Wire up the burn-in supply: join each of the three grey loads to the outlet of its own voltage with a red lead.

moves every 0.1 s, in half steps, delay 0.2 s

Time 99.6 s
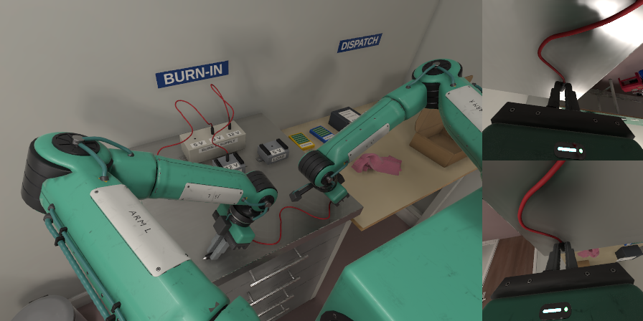C540 R576655392551582527454500589010e623570413 L484657342450582472549500413011e439565321

R499458502499500502500 L495456504501500498500
R498436508494504510500 L490434515506498490500e478456465
R497422514488510521500 L483418527512494479500e464452441
R493412521487512527500 L476406539515494474500e454452422
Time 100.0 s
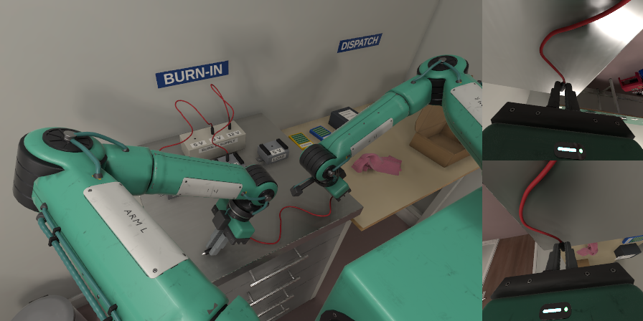C540 R576647393548584525454500589010e628565412 L482649344453584473549500413011e437559317

R492406527486512529500 L471402548517494473500e459464422
R489406533488514530500 L466400557518492471500e466470429
R487410536488514530500 L463402562518492471500
R487414536490514531500 L461406565520494472500
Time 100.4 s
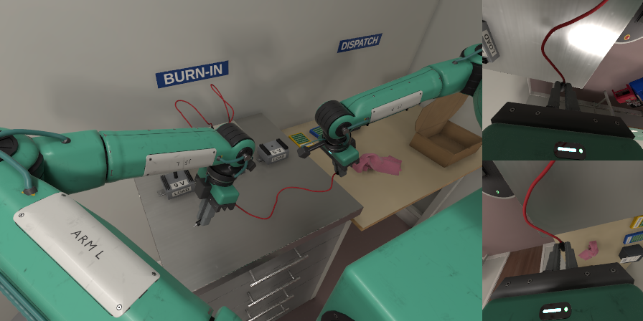C540 R574627399530595512463500593010e647557408 L476628354473595482554500416011e428550300

R485416540489514533500 L459410569520494472500
R484422541490514535500e550494480 L456416576520492472500
R482432545490516538500e545500481 L454424582524492470500
R477448549491516541500e541512484 L452438590527492467500
